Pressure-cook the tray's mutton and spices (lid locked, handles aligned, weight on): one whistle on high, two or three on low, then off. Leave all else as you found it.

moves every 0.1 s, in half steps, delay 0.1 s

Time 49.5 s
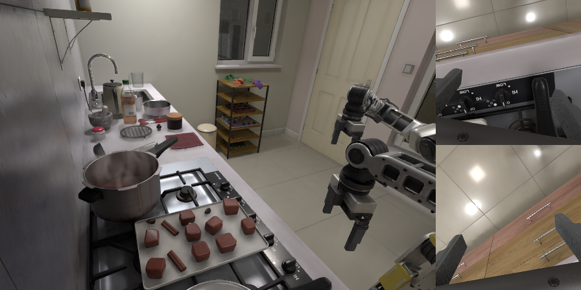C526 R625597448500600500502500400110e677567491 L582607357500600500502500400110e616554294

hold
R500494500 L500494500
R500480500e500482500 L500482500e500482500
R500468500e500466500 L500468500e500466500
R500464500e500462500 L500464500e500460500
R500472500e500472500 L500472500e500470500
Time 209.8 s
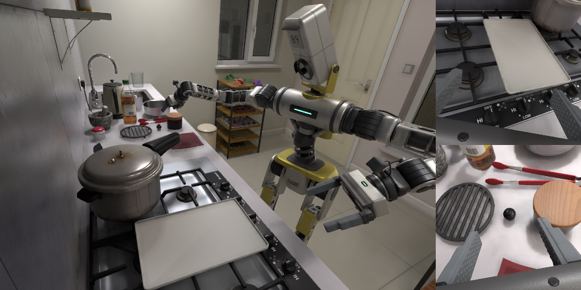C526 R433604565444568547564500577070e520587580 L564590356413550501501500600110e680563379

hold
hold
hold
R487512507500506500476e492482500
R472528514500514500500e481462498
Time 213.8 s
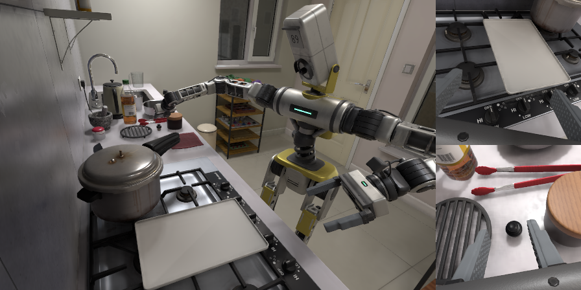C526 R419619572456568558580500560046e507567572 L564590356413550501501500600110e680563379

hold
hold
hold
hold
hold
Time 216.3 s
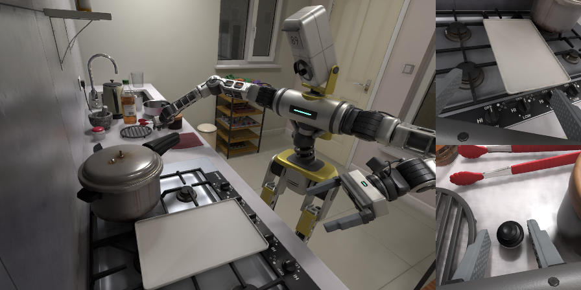C526 R414639579456568559580500560046e499566563 L564590356413550501501500600110e680564379

R500500500500500498495
R500500500500500498495
R500500500500500500495
R500500500500500500495
R500500500500500500495
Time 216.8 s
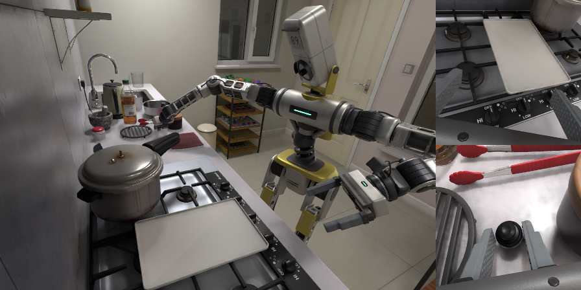C526 R414639579456568558580500560031e499566562 L564590356413550501501500600110e680564379

R500500500500500500495
R500500500502500500495
hold
R500500500500500500495
hold
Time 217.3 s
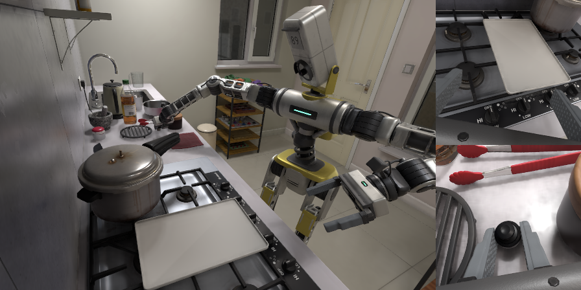C526 R414639579457568559580499560029e499566562 L564590356413550501501500600110e680564379

hold
hold
hold
hold
hold
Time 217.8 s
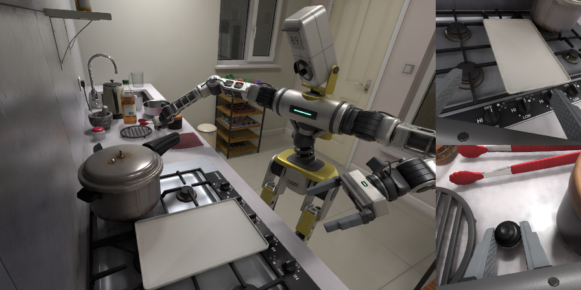C526 R414639579457568559580500560029e499566562 L564590356413550501501500600110e680564379

hold
R503478497
R507454492
R510430488
R513412485
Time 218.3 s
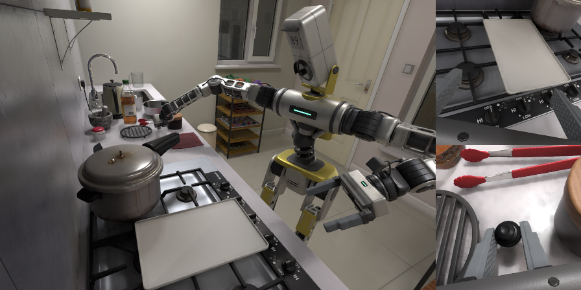C526 R415634578457569558580500560029e501566565 L564590356413550501501500600110e680564379

R513404483
R513404483
R513406477500498500500
R515410464500494500500
R518422439502486500500
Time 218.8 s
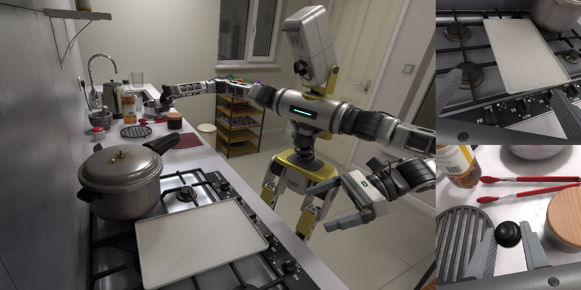C526 R419607572456569557579500561029e508568573 L564590356413550501501500600110e680564379

R518436412502478502500
R518452392500470502500
R520466381500466500500
R521474379500464498500
R521476377500464498500
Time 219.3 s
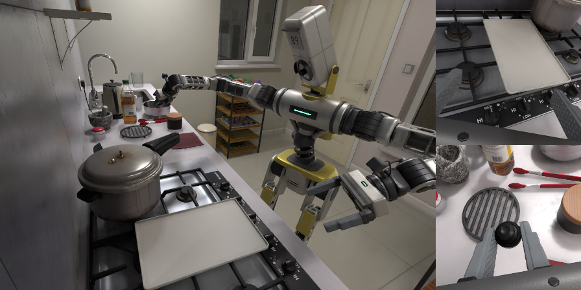C526 R424592545442568545561500579029e505565570 L564590356413550501501500600110e680564379

R521476377498464500500e478482472
R521476377498464500500e477482468
R523476377500464500500
R523476377500464500500
R521478377500464500500
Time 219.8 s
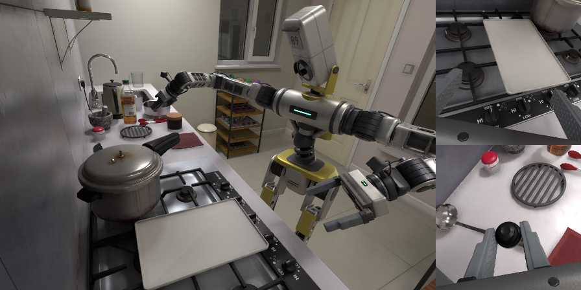C526 R429585511430568523531500595029e498558561 L564590356413550501501500600110e680564379

R519480377500464500500
R521484377500462500500
R520486375498460500500
R520490373498460500500e484476442
R521492371500458500500e485478438
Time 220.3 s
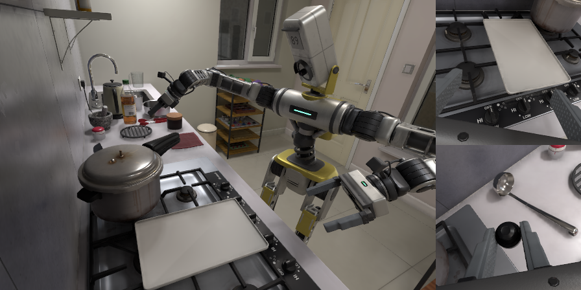C526 R433581476427568497496500600029e492552545 L564590356413550501501500600110e680564379

R521494369500458500500e488478433
R521496369498458500500
R521496371498458500500
R521496371500458500500
R521496371500458500500
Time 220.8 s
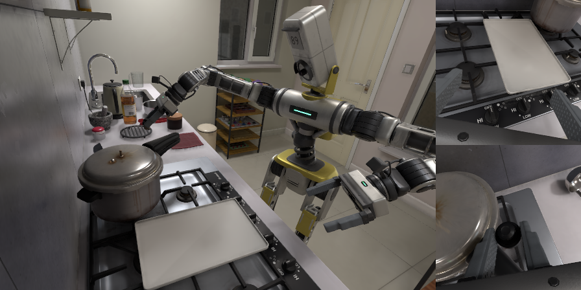C526 R438580440434568469457500590029e489548525 L564590356413550501501500600110e680564379

R521494377498460500500
R516496404498468502500
R511498438500478502500
R504498471
R500498492
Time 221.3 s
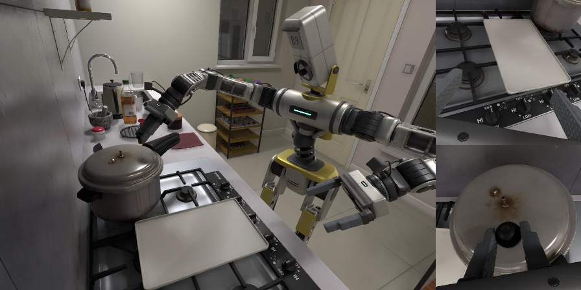C526 R442579414445568451433499574029e489549511 L564590356413550501501500600110e680564379

R500498500498500500500
hold
R498500502500500500500
hold
hold
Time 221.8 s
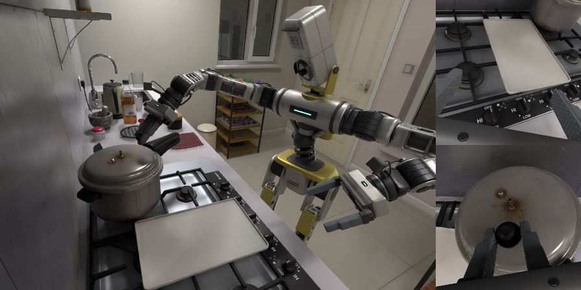C526 R442579414445568451433500574029e489549511 L564590356413550501501500600110e680564379

hold
hold
hold
hold
hold
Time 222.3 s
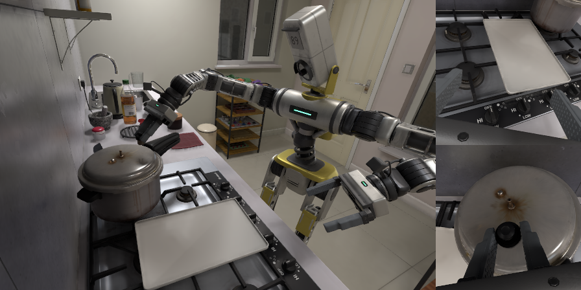C526 R442579414445568451433500574029e489549511 L564590356413550501501500600110e680564379

hold
hold
hold
hold
hold
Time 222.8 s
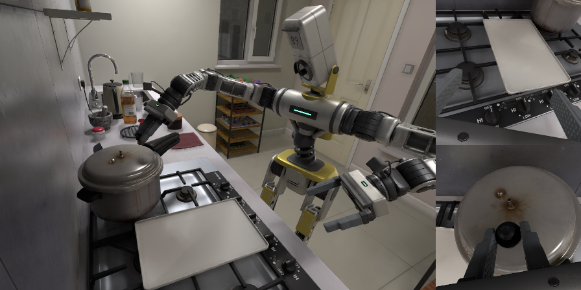C526 R442579414445568451433500574029e489549511 L564590356413550501501500600110e680564379

hold
hold
hold
hold
hold
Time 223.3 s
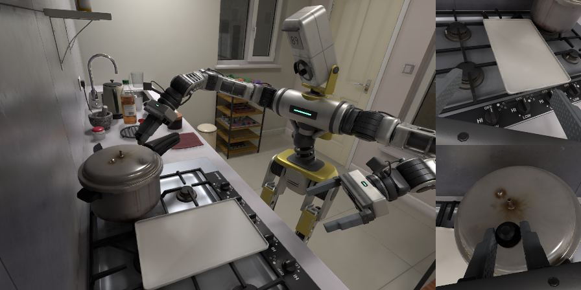C526 R442579414445568451433500574029e489549511 L564590356413550501501500600110e680564379

hold
hold
hold
hold
hold
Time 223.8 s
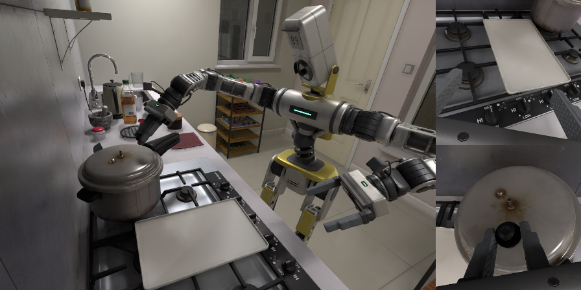C526 R442579414445568451433500574029e489549511 L564590356413550501501500600110e680564379

hold
hold
hold
hold
hold
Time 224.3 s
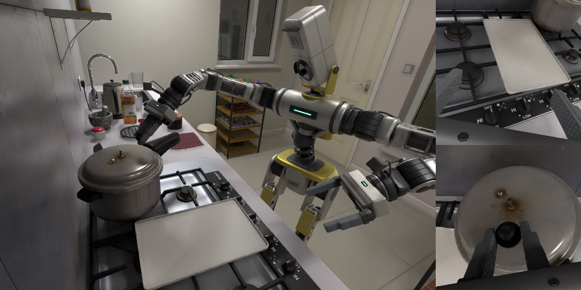C526 R442579414445568451433500574029e489549511 L564590356413550501501500600110e680564379

hold
hold
hold
hold
hold
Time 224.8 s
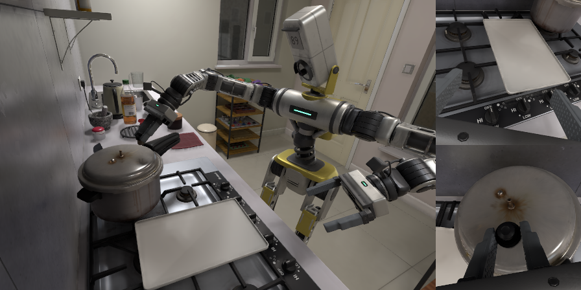C526 R442579414445568451433500574029e489549511 L564590356413550501501500600110e680564379

hold
hold
hold
hold
hold
